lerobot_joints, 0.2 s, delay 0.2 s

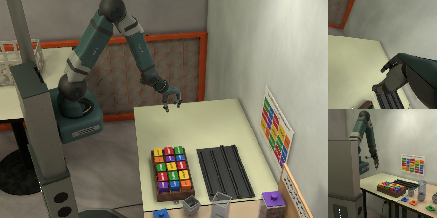R joints 2 28 135 -20 -11, 501 -5 214, 0 -11 -99, 99 12 -1, 29, tips 15 16 125, 15 77 126, 6 44 74. Torso joints 747. Base. Camera -216 -1348 1356, 36 71 -60, 89 -46 -2
{"j1.pos": 1.7, "j2.pos": 27.8, "j3.pos": 135.4, "j4.pos": -20.1, "j5.pos": -11.0, "grip.pos": 31, "thumb_x.pos": 14.8, "thumb_y.pos": 16.3, "thumb_z.pos": 124.8, "index_x.pos": 14.7, "index_y.pos": 77.5, "index_z.pos": 125.7, "middle_x.pos": 6.4, "middle_y.pos": 43.7, "middle_z.pos": 73.9, "t1.pos": 746.6, "forward.pos": 0.0, "left.pos": 0.0, "turn_left.pos": 0.0}

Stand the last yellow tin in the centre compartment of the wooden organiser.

{"done": true}
